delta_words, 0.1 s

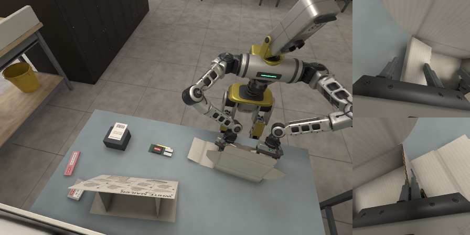R 232 983 461, -31 82 -48, -84 0 54, 3. L 434 932 400, -22 86 -46, -94 -6 34, 66. Base. Camera 1008, -1 79 61, 100 1 0

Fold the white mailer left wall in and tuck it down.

R down 9 near 3 tipaway 0 open 2 L right 8 down 22 near 5 ccw 1 tipright 4 close 1 B500500500
